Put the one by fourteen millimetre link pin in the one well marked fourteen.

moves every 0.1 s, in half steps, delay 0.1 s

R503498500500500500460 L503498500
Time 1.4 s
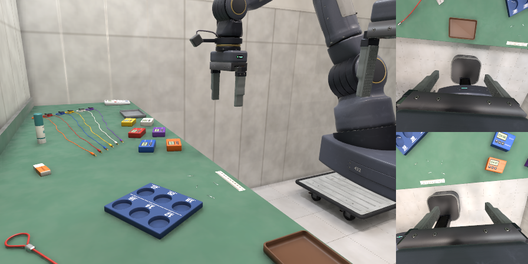C516 R518530430500600500458500591110e581435461 L569514342500600500458500591110e642431324

R497502490500500500460
R491508474500502500460
R483516453 L502500499
R475522434500502500460
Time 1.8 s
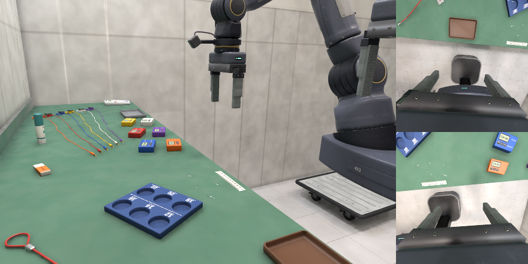C516 R517531427500600500459500591093e578435460 L570514342500600500458500591110e642431324

R470526418500504500460
R466530408498504501460
R463532404500502503460
R462534402500502503460
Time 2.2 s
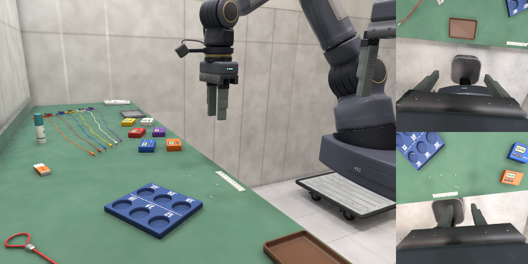C516 R510537410500600500461500592035e566439453 L569514342500600500458500591110e642431324

R464532402500502500472
R463534401500502500500
R460534400498504501500
R462534402
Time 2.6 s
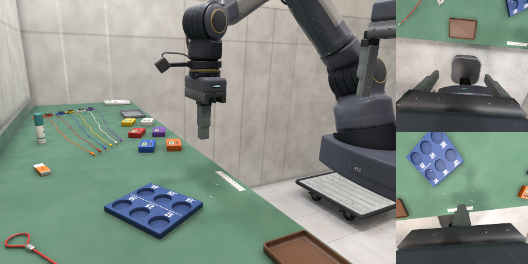C516 R502544389501600501462500593000e553447439 L569514341500600500458500591110e642431324

R463536404498502501500
R464540405498502501500
R468542417
R475540434500504503500
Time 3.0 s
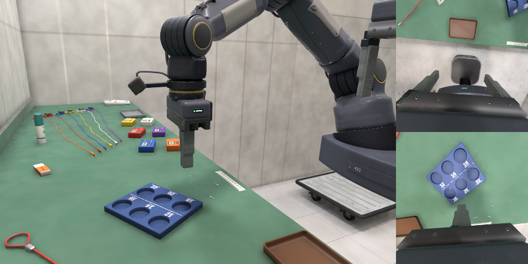C516 R494552369501600500464500593000e544459422 L570514341500600500458500591110e642431324

R482534454
R489526471500502500500
R495514486500502500500
R499504496
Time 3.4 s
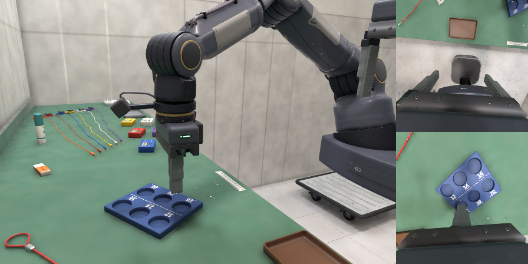C516 R490559360501600501466500594000e540469413 L570514341500600500458500591110e642431324

hold
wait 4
R501496502
hold
hold
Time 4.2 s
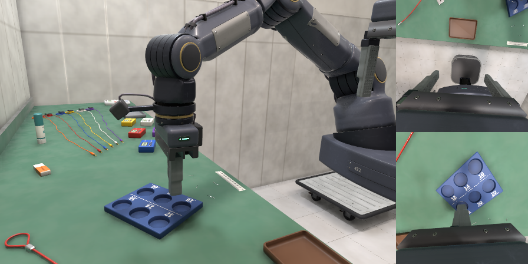C516 R490559360500600500466500594000e540470412 L570514341500600500458500591110e642431324

hold
R507506503
R510514503
R512522503
R513526505500498500500
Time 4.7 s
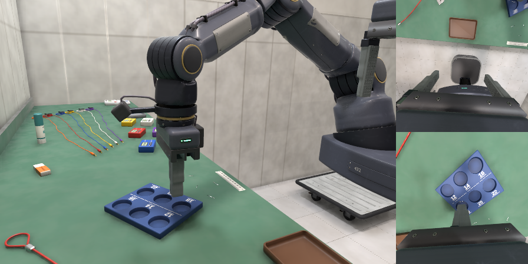C516 R490561360500600500466500594000e540470412 L570514341500600500458500591110e642431324

R511526505
R507522503
R500518500
R497514500500498500500
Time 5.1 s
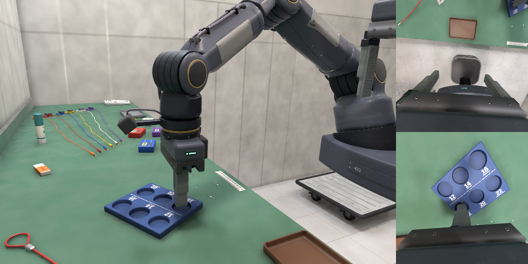C516 R492566361500600500466500594000e540471412 L570514341500600500458500591110e642431324

R497508500
hold
hold
hold
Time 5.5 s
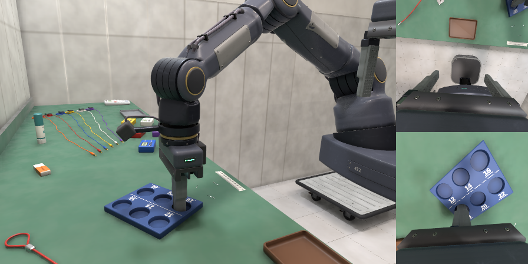C516 R492568361500600500465500594000e539473411 L570514341500600500458500591110e642431324

hold
R504500502
R507500503
hold
R503498500
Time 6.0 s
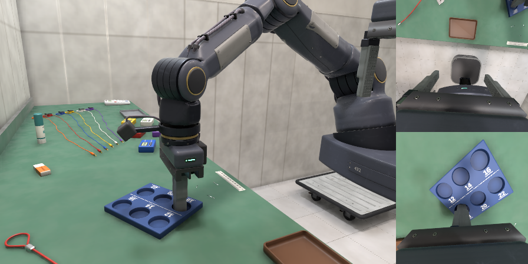C516 R492568361500600500465500594000e539472411 L570514341500600500458500591110e642431324

R500496500
R499494498
R497496500
hold
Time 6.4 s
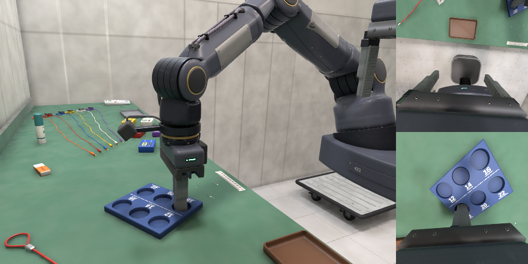C516 R492568361500600500465500594000e539472411 L570514341500600500458500591110e642431324

R500502500
hold
R501502502
hold
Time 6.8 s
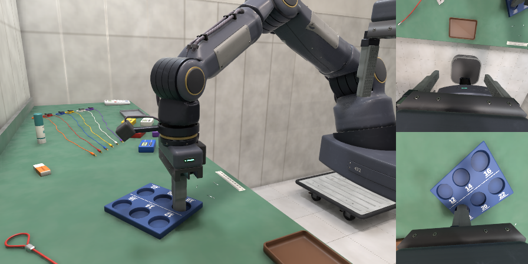C516 R491568360500600500465500594000e539473411 L570514341500600500458500591110e642431324

R505502504
R508502504
R511500505
R511500505
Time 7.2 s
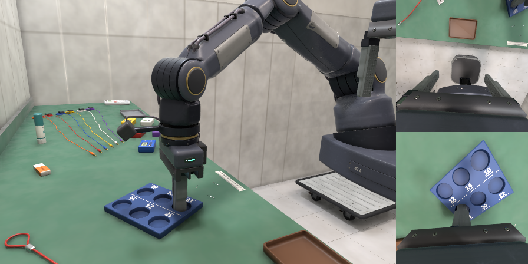C516 R492568361500600500465500594000e539472411 L570514341500600500458500591110e642431324

hold
R504498502
R500496500
R496494498
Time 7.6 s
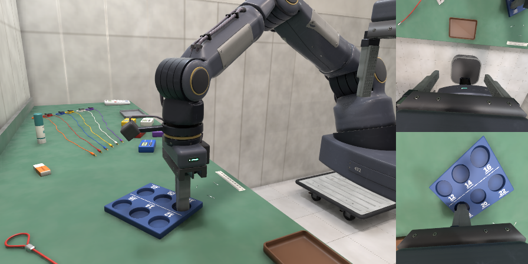C516 R493568361500600500465500594000e540471412 L570514341500600500458500591110e642431324

R493496497
R493500497
hold
R500502500
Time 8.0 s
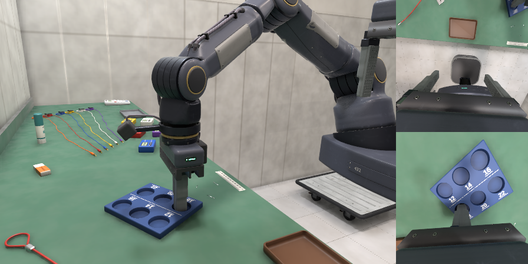C516 R492568361500600500465500594000e539472411 L570514341500600500458500591110e642431324

hold
hold
R505502504
R508500504
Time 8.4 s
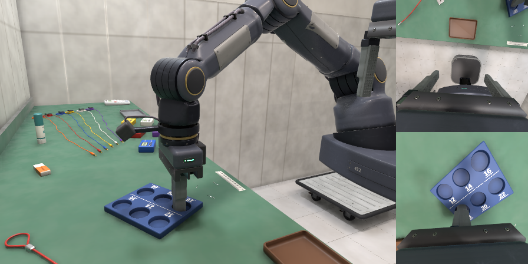C516 R491568360500600500465500594000e539473411 L570514341500600500458500591110e642431324

R511500505
R508502504
R508502504
R510500503
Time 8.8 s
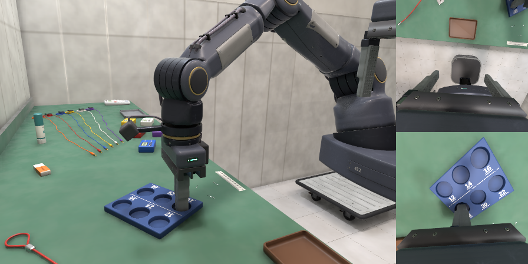C516 R493568361500600500465500594000e540472412 L570514341500600500458500591110e642431324

R508500504
R504498502
R498490501
R495484496
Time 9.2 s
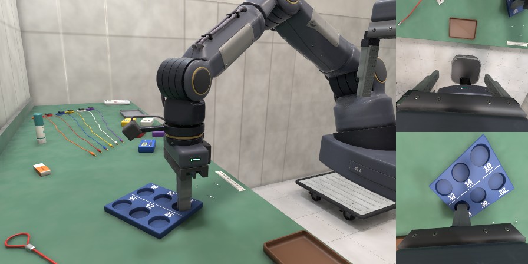C516 R494568361500600500465500594000e540471412 L570514341500600500458500591110e642431324

R499478488
R506476481
R507484485
R504492495
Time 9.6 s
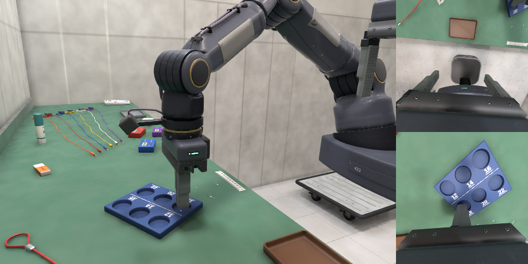C516 R493564359500600500465500594000e541470411 L570514341500600500458500591110e642431324

hold
hold
R503500500500456500514
R503500500500412500508
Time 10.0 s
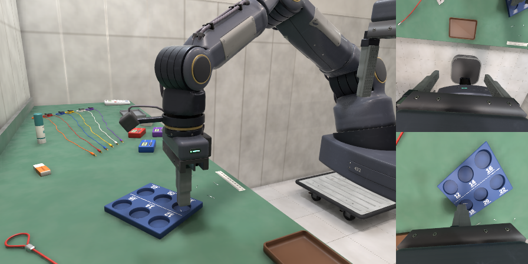C516 R494564359500600500462500593000e541470411 L570514341500600500458500591110e642431324

R501500502500392500500e480518524
R501498502500388500500
R501498502500390500500
R501498502500388500500
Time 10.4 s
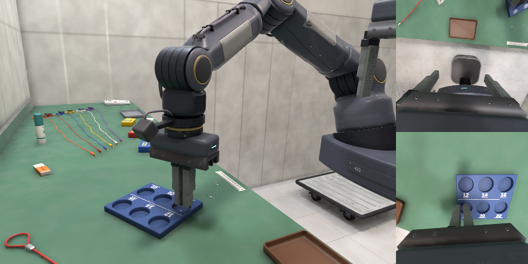C516 R494564359500600500409500541006e538473415 L570514341500600500458500591110e642431324

R501498502500392500500
R501498502500398500500
R502498499500434500500
hold
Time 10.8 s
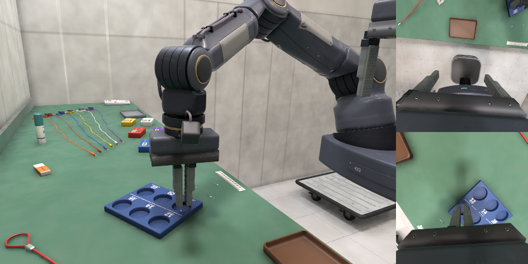C516 R494564359500600500405500469006e536475418 L570514341500600500458500591110e642431324

hold
hold
R499502508
R495506513
R493512515
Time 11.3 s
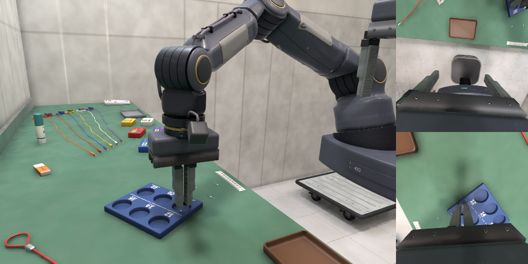C516 R493564359500600501407500464006e535476418 L570514341500600500458500591110e642431324

R496518508
R498518504
R498514501
R498518501
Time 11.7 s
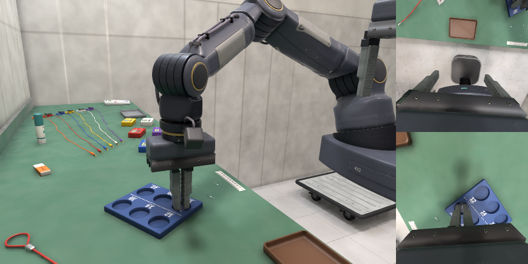C516 R492566361500600500407500464006e534477419 L570514341500600500458500591110e642431324

R500518503500502500500
R500520503
hold
hold
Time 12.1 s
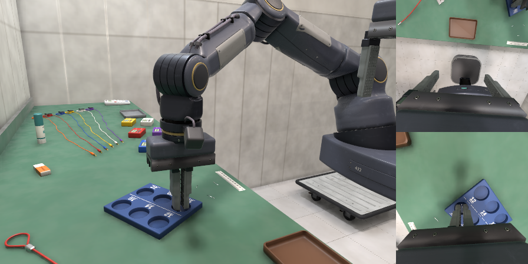C516 R492566360499600499406499465005e534477419 L570514341500600500458500591110e642431324

R501510502
R502502503
R502496503502500499500
R502492503
hold
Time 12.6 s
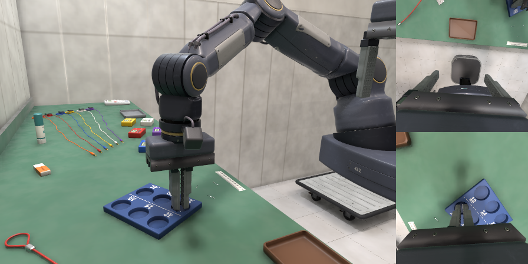C516 R492566361500600500406500465006e534477419 L569515341500600500458500591110e642431324

hold
hold
hold
R503504500
R503510500
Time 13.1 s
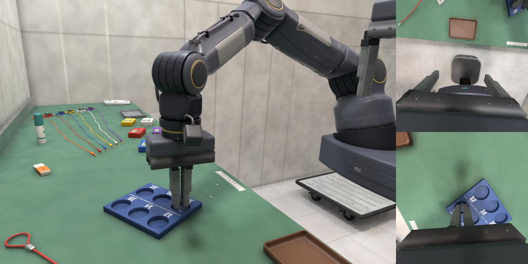C516 R492566361500600500406500465006e535476419 L569514341500600500458500591110e642431324

R503514500
R501512502
R501510502
hold
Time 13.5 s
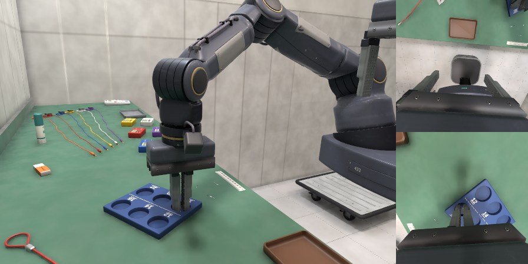C516 R492568361500600500406500465006e534477419 L570514341500600500458500591110e642431324

hold
R503504500
hold
hold
R503504500500500500497
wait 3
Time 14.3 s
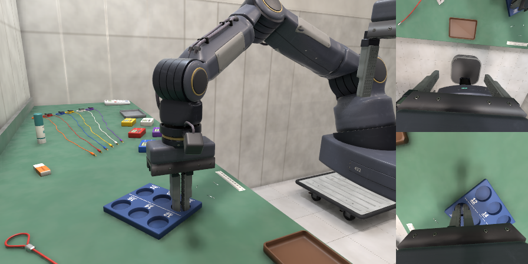C516 R492568361500600500406500465006e534477419 L570514341500600500458500591110e642431324

R501504502
hold
R501500502
R501492502
R497478500
R489460495
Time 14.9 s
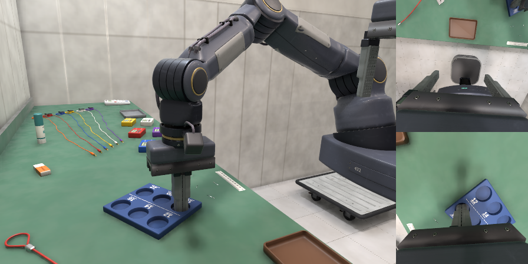C516 R492568361500600500406500465000e534477419 L570514341500600500458500591110e642431324

R467462489
R438478483
R426496479
R433502479
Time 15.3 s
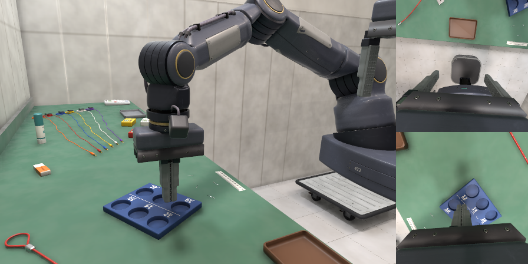C516 R485562359500600500406500465001e534480416 L570514341500600500458500591110e642431324

R455506485
R475510493
R492510499
R498506501
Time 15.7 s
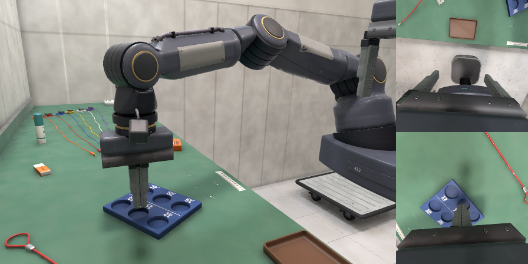C516 R475563355501600500406500465000e533493406 L570514341500600500458500591110e642431324

hold
hold
hold
R501506502
